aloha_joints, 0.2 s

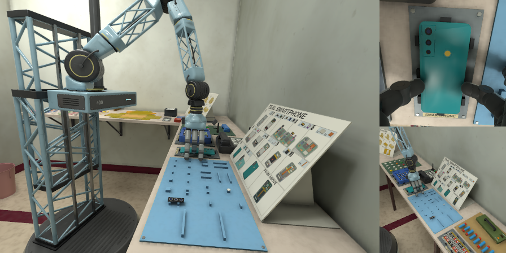R joints -31 42 -23 126 48 21 44, 562 107 20, 1 1 -100, 23 -97 -1, 59, tips 0 -42 163, 30 107 170, 0 41 164, -30 106 171. Torso joints 531. Camera 740 -684 314, -25 94 -22, 96 27 6
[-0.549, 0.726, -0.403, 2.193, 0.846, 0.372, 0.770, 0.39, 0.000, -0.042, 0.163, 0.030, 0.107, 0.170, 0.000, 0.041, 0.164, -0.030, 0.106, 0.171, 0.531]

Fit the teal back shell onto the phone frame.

[-0.554, 0.747, -0.402, 2.185, 0.849, 0.364, 0.776, 0.29, 0.000, -0.039, 0.165, 0.030, 0.106, 0.171, 0.000, 0.036, 0.165, -0.030, 0.106, 0.171, 0.529]
